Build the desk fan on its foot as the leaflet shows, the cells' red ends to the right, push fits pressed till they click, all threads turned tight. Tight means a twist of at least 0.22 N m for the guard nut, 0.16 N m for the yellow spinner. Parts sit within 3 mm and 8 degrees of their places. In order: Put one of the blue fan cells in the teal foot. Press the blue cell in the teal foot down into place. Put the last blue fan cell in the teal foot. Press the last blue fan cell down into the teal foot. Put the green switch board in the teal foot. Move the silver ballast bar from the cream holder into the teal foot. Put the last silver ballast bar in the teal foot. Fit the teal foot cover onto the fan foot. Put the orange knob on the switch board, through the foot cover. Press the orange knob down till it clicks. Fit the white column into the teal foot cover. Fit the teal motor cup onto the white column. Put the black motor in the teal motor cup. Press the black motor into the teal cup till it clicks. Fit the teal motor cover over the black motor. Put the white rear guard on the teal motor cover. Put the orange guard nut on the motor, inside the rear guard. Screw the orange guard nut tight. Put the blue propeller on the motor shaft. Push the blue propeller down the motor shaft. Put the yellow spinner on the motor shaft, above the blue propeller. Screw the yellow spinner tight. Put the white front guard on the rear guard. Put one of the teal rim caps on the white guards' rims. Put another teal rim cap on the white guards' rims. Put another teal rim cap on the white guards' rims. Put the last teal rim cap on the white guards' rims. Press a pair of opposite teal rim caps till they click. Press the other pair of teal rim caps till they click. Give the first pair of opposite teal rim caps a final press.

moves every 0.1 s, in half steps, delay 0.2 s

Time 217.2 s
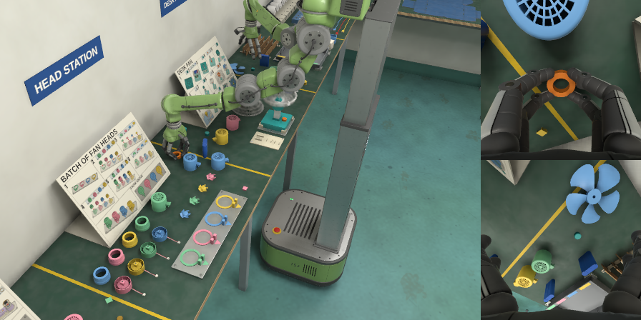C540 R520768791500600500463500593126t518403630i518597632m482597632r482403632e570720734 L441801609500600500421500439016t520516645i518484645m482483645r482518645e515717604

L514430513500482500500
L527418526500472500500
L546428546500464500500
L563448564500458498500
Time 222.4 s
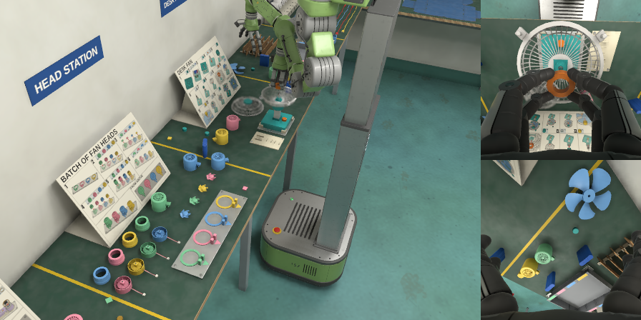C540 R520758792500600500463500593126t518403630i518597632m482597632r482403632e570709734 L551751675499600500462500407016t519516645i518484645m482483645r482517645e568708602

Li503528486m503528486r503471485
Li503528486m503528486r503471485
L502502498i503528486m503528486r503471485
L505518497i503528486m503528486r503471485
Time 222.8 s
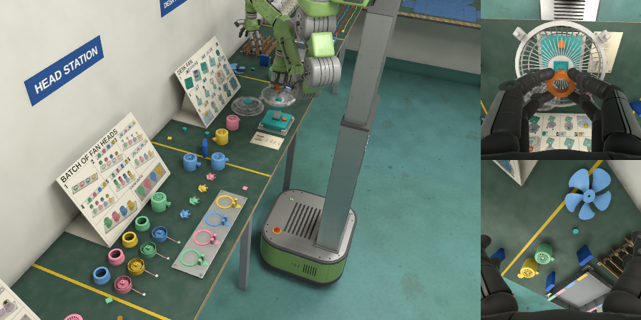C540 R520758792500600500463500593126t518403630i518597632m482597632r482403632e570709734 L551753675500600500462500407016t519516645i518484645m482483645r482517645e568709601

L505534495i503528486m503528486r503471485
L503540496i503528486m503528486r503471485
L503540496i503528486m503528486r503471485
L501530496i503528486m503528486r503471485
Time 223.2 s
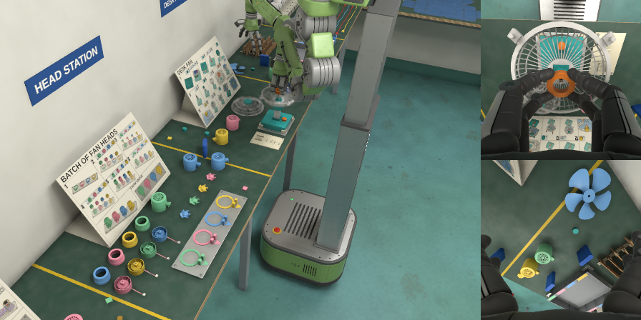C540 R520758792500600500463500593126t518403630i518597632m482597632r482403632e570709734 L552758674500600500462500407016t519516645i518484645m482483645r482517645e568712601

L501518496i503528486m503528486r503471485
L500512498i503528486m503528486r503471485
L500510498i503528486m503528486r503471485
Li503528486m503528486r503471485
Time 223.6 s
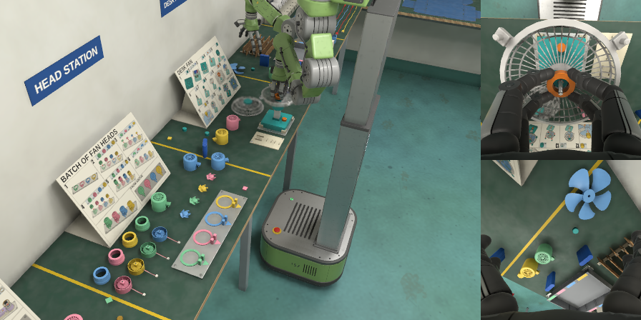C540 R520758792500600500463500593126t518403630i518597632m482597632r482403632e570709734 L552764674500600500462500407016t519516645i518484645m482483645r482517645e568715600

L501502496i503528486m503528486r503471486
Li503528486m503528486r503471486
Li503528486m503528486r503471486
L500502498500506500500i503528486m503528486r503471486
L501502496500532500500i503528486m503528486r503471486
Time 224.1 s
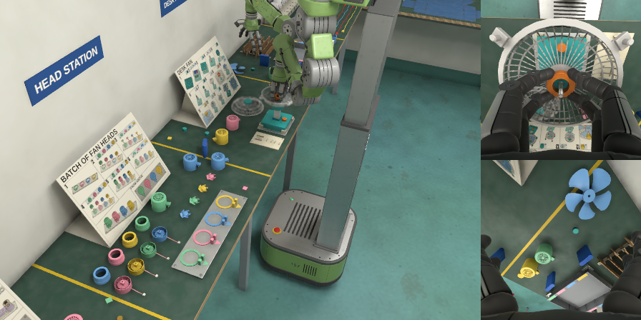C540 R520758792500600500463500593126t518403630i518597632m482597632r482403632e570709734 L552765674500600501462501407016t519516645i518484645m482483645r482517645e568715600

L503502496500562500500i503528486m503528486r503471486
L502502498500586500500i503528486m503528486r503471486
L500502498500598500500i503528486m503528486r503471486
L502502498500602500500t498481491i503528486m503528486r503471486
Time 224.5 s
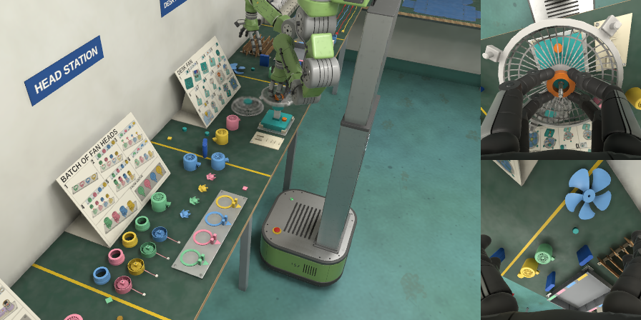C540 R520758792500600500463500593126t518403630i518597632m482597632r482403632e570709734 L552765674500600500435500424016t519516645i518484645m482483645r482517645e568714600

Re498500500 L502502498500604500500i503528486m503528486r503471486e500480498
L503502496500604500500i503528486m503528486r503471486
L503502496500602500500i503528486m503528486r503471486
L503502496500602500500i503528486m503528486r503471486
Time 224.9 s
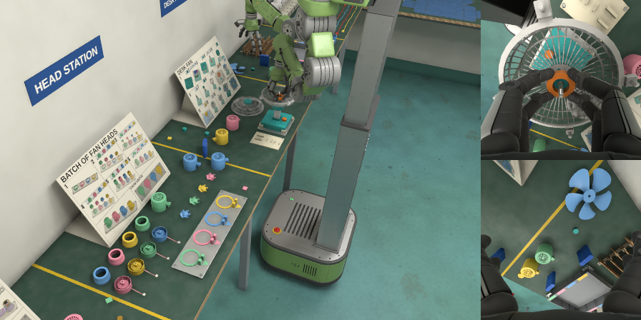C540 R520758792500600500463500593126t518403630i518597632m482597632r482403632e570709734 L552765674500600500400500491016t519516645i518484645m482483645r482517645e568711599

L503502496500604500500i503528486m503528486r503471486
L503502496500604500500i503528486m503528486r503471486
L503502496500604500500i503528486m503528486r503471486
L503502496500602500500i503528486m503528486r503471486
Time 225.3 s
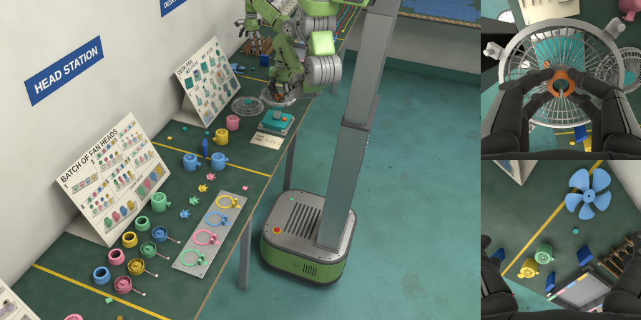C540 R520758792500600500463500593126t518403630i518597632m482597632r482403632e570709734 L552765674500600500423500563016t519516645i518484645m482483645r482517645e568708599

L503502496500602500500i503528486m503528486r503471486
L503502496500604500500i503528486m503528486r503471486
L503502496500604500500i503528486m503528486r503471486e500502498
L503502495500602500500i503528486m503528486r503471486
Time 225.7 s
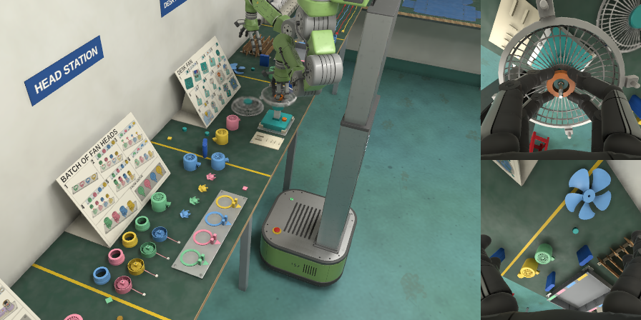C540 R520758792500600500463500593126t518403630i518597632m482597632r482403632e570709734 L552765674500600500489500599016t519516645i518484645m482483645r482517645e568705599

Re498498502 L503502495500602500500i504528486m504528486r503471486e500506498
L503502496500602500500i504528486m504528486r504471486
L503502495500602500500i504528486m504528486r504471486e500498500
L501502494498602500500i504528486m504528486r504471486e500502500
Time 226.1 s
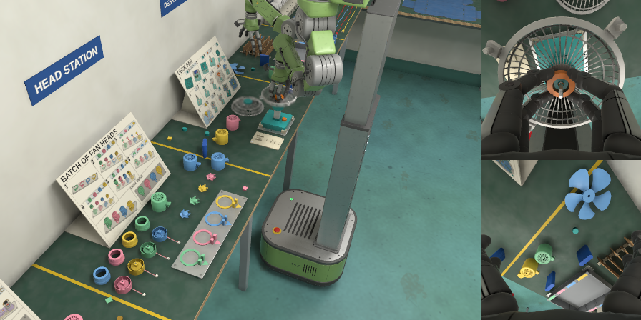C540 R520758792500600500463500593126t518403630i518597632m482597632r482403632e570710734 L552765674499600500562500578016t519516645i518484645m482483645r482517645e568705599

L501502496498600500500i504528486m504528486r504471486
L501502496500588500500i504528486m504528486r504471486
Re498496502 L501502494500570500500t499487494i503520491m503521491r503479491e500506498
L501502494500538500500t499496499i501506498m501506498r501494498
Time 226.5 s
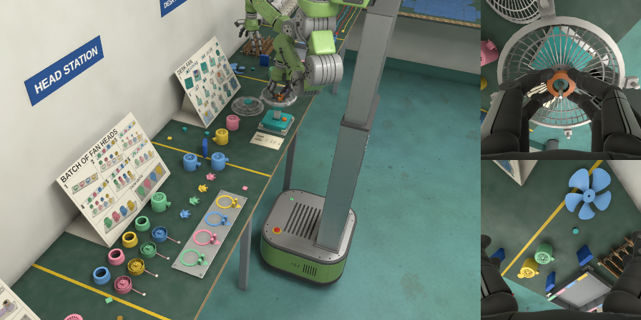C540 R520758792500600500463500593126t518403630i518597632m482597632r482403632e570710734 L552765674499600500599501514016t519516645i518484645m482483645r482517645e568705599

L501502496500512500500t500501500i500499500m500499500r500501500
Lt500502500i500499500m500499500r500501500
Lt499502500i500499500m500498500r500501500
Lt499502500i500499500m500498500r500502500
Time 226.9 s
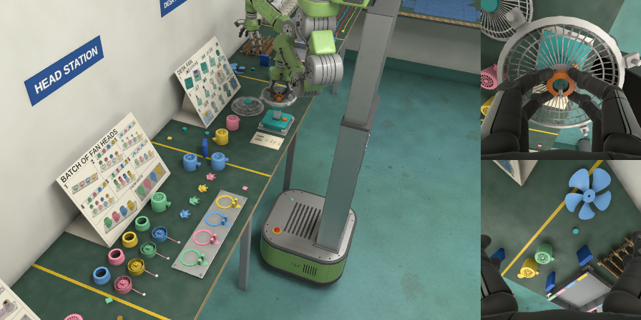C540 R520758792500600500463500593126t518403630i518597632m482597632r482403632e570709734 L552765674499600500599501489019t520517645i518482646m482482646r482519645e568705598

Lt499507500i500494500m500493500r500506500
Lt499509501i500492501m500491501r500509501
Lt499509501i500491501
Lt499504501i500495501m500497501r500504501
L502498498500492500500t500501500i500499500r500501500
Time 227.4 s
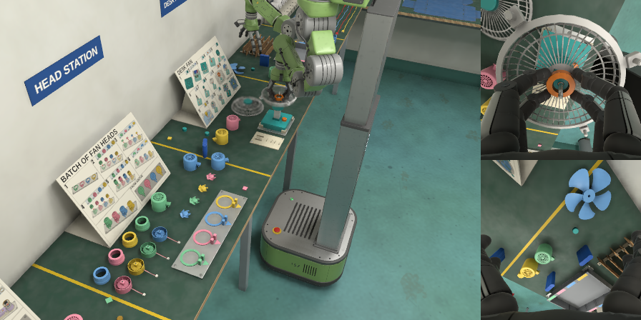C540 R520758792500600500463500593126t518403630i518597632m482597632r482403632e570710734 L552766674499600500599501489032t519524646i518476646m482476646r482524646e568705598

L502498498500466500500t500499500
L500500498500436500500
L500500498500414500500
L503498496500400500500
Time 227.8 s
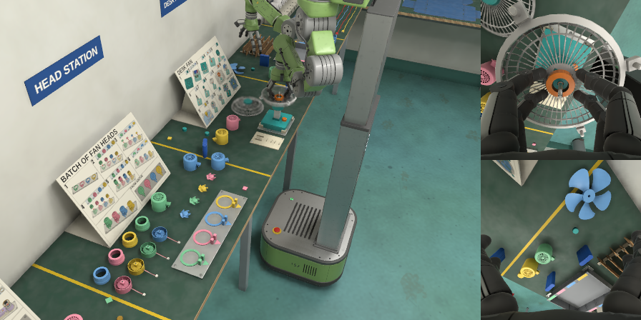C540 R520758792500600500463500593126t518403630i518597632m482597632r482403632e570710734 L552766674500600500600500501040t519528646i518472647m482473647r482528646e568706599

L503498496502396500500
L502498498502396500500
L500498498500396500500
L500498498500396500500
